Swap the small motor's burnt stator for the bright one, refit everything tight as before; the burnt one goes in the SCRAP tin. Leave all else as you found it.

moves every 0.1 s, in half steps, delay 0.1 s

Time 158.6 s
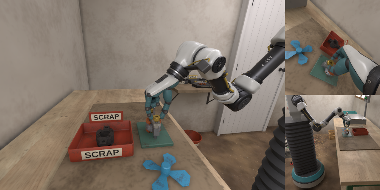C518 R513549346500600499401500484010t515529624i516564625m507545562r490543556l478542551e599543379

hold
hold
R503498496t501508498i501492498
R505500497t500502500i500498500
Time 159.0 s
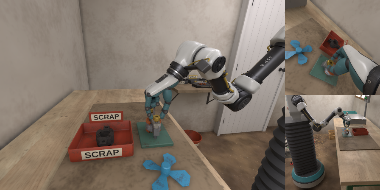C518 R513549346500600500401500484011t516529624i516564625m507545562r490543556l478542551e599543379

R505500497t500499500i500502500
Rt500497500i500503500
Rt500496500i500503500
hold
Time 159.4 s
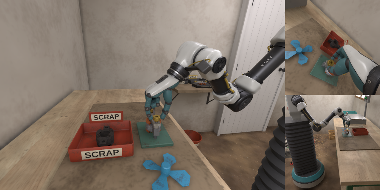C518 R513550346500600500401500484015t515526624i516568625m507545562r490543556l478542551e599543379

Rt500498500m500499504r500499502l500499501
Rm500499506r500500504l501498505
R503498496i500501500m499500506r500499504l501499504
R505498485m499500506r500498506l501498504
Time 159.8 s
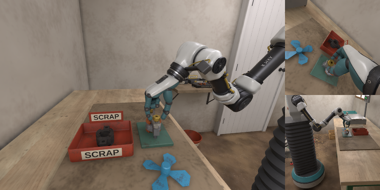C518 R513550346500600500401500484017t515524624i515569626m507544568r490542560l478540554e599543378

R509496473m500499505r500498505l500499505
R519496477m500499504r500500503
R526496491m500500502r500500502l501500502
R520496514m500500502r500500502l501500501
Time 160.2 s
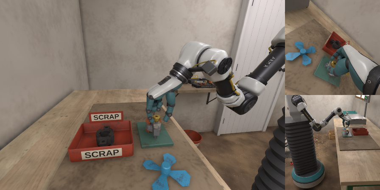C518 R516550342500600500401500484017t515524624i515570626m506543573r490541564l478539559e601544374

R504496533
R494496544
R493498548i498496499
R478498529i499493499
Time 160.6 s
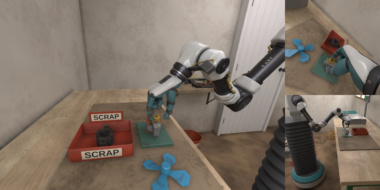C518 R515550349500600500401500484019t515524624i515573626m506543574r490541566l479539560e600543384

R461496503
R468496476i500499500
R491496460
R507496452i500501500
